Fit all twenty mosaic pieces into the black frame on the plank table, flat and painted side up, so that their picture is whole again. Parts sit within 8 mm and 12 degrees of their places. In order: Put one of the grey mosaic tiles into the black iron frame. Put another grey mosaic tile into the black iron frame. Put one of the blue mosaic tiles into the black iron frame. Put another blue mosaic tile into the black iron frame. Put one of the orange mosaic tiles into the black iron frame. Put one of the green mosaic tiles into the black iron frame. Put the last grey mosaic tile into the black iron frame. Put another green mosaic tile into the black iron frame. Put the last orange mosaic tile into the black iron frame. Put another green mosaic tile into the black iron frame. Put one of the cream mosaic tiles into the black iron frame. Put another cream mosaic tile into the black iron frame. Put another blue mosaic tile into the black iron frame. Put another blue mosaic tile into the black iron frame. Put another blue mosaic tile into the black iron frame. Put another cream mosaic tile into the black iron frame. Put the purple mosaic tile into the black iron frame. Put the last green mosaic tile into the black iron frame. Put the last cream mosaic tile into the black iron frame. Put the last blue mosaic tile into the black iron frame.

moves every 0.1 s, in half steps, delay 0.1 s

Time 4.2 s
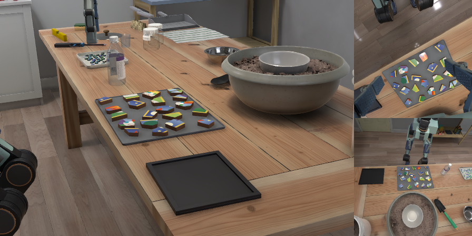C521 R443567576500600500489500599138e380437573

hold
B502498500
B506494500
B512487500
B518481500
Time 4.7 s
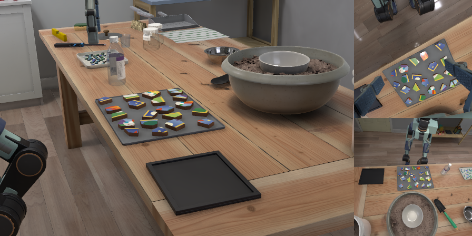C521 R446567574500600500489500599138e383437571

B524475500
B528471501
B531468501
B533466500
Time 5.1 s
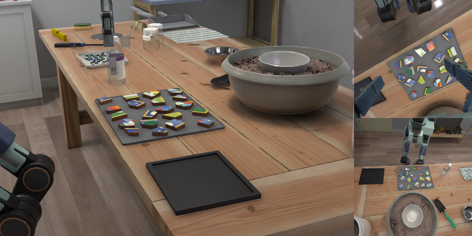C521 R459567563500600500489500599138e395437560

B534466500
B533466501
B532467501
B528470500
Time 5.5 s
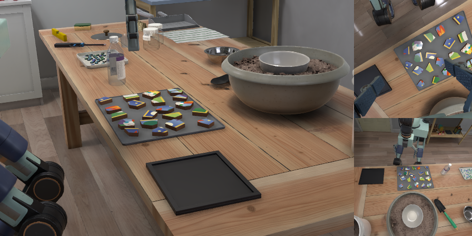C521 R475567550500600500489500599138e412437547

B525475500
B520480500
B514485500
B509491500
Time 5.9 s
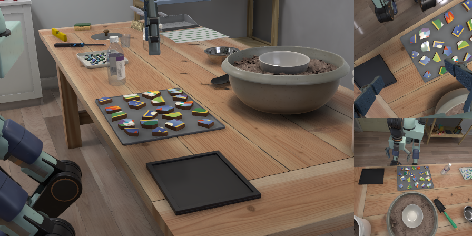C521 R485567541500600500489500599138e422437539

hold
hold
hold
hold
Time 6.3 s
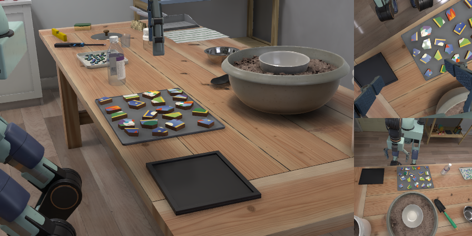C521 R486567541500600500489500599138e423437538

hold
R501506504500506500460
R506516511500516500460
R510538518500528500460
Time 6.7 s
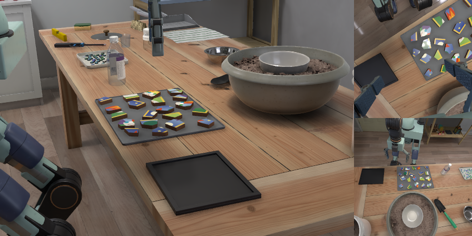C521 R486569542500600500494500600133e424438539

R513560525500540500460
R518582532500552500460
R520596538499558498460
R520604538499560498463
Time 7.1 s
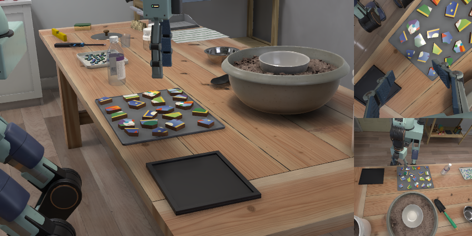C521 R490586548499600500531500595079e437446546

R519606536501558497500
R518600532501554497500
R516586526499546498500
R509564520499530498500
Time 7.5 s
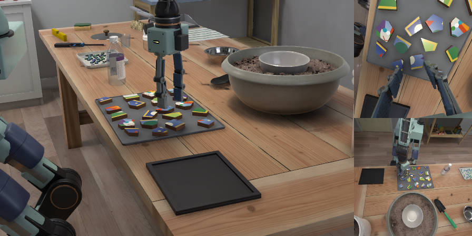C521 R494607555500600500565500576056e451461556

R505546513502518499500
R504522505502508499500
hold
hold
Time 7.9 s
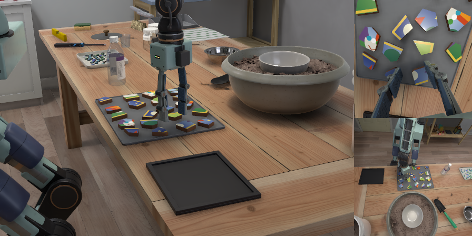C521 R494613557500600500572500570056e454465558

hold
R506496500500500500505
R512494498
R522498496
R526506495
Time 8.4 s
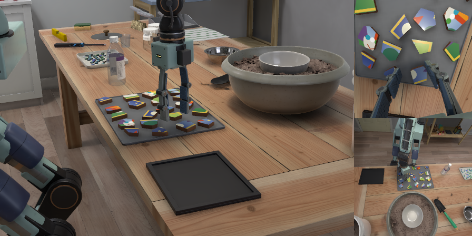C521 R496612557500600500572500570061e455466558

R523512494
R513514495
R506516498
R503516501
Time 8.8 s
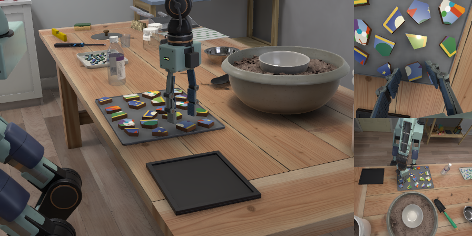C521 R500615556500600500572500570061e457469557

R500514500
R500512500499500498477
hold
hold
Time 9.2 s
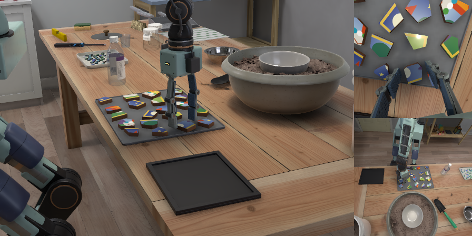C521 R501617556500600500572500570055e458471557

hold
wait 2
R500498500500500500495
R500486500
R499472498
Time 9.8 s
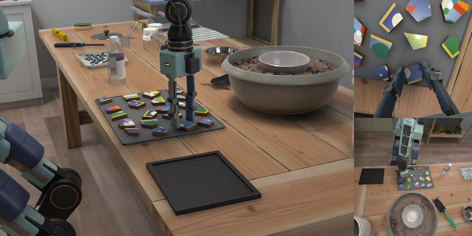C521 R501617556500600500572500570042e458470557

R502470493500494500500
R502478487501484502500
R504480475501468502500
R505480466500454500500
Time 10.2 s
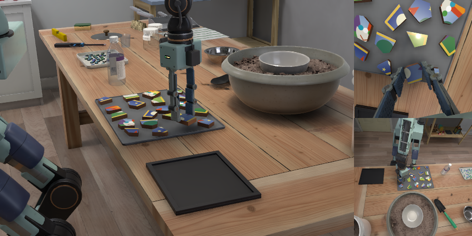C521 R501611554500600500565500576042e456466554

R508482457500442500500
R508486451500436500500
R508488446500432500500
R507488449500432500500
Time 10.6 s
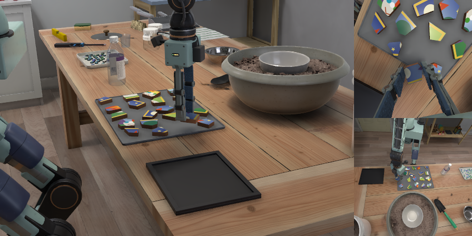C521 R502608544500600500526500596042e456463542

R507492449500430500500
R507494449500432500500
R507496447500432500500
R507496449500432500500
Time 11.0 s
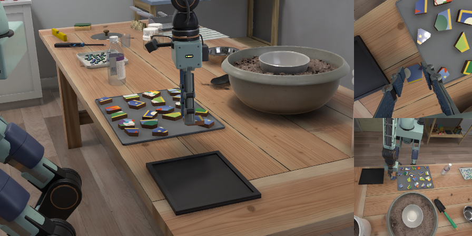C521 R504606533500600500475500597042e456463529

R507498449500430500500
R508500446500430500500
R508502446500430500500
R507502449499432498500
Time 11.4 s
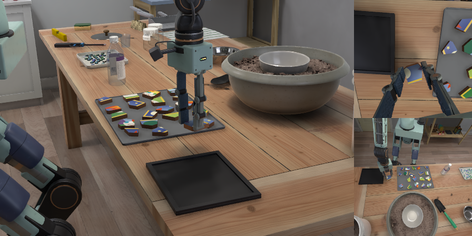C521 R506606521500600500429500571042e456465516

R507504449499432498500
R507506447500430500500
R507510449500432500500
R508514451500432500500
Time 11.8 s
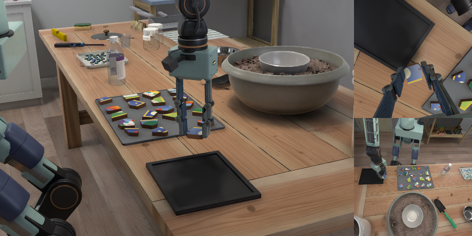C521 R507607510500600500404500526042e454468503

R507514455499440498500
R506516462499450498500
R503516473499464498500
R503516484500478500500
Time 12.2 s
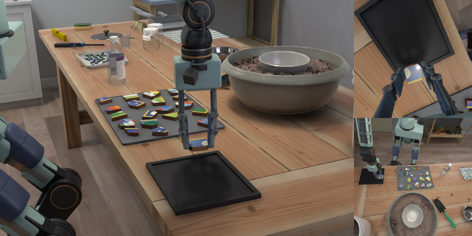C521 R509610501500600500401500484042e453473495

R502510493
hold
R499500498500500500500
hold
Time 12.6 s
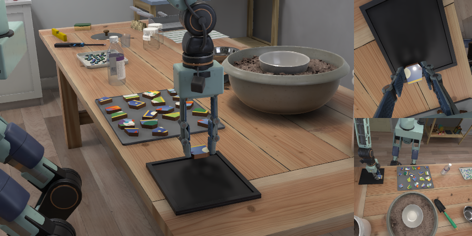C521 R509612499500600500402500478042e453475494

R500498500
hold
hold
hold
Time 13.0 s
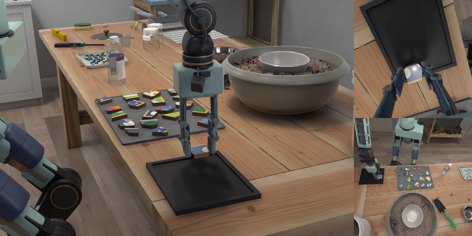C521 R509612499500600500403500478042e453475493

R499500503
hold
hold
hold
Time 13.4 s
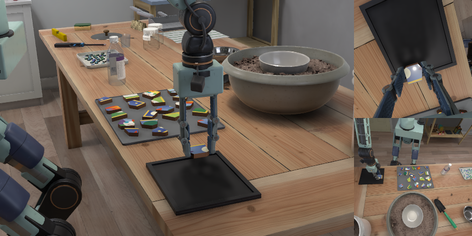C521 R509612499500600500403500478042e453475494

R501500497
R500502494
R499506492500498500500
R500508494
R501508497
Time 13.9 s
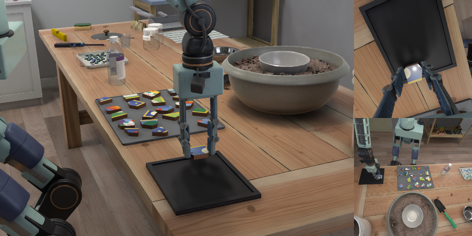C521 R509613498500600500403500477042e454476493

R502508499
R500510500
R500510500
R500510500
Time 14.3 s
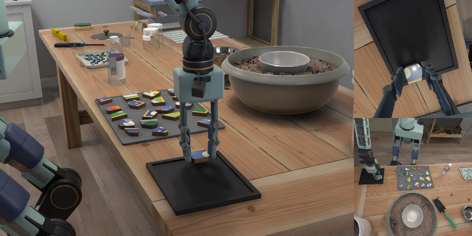C521 R509615498500600500403500477042e454477493

R500510500
R500508500
hold
hold
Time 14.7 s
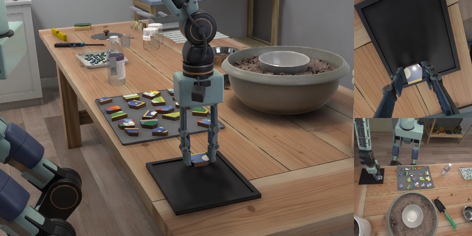C521 R509617498500600500403500477042e455478493

R500500500500500500510
R500500500500500500506
hold
hold
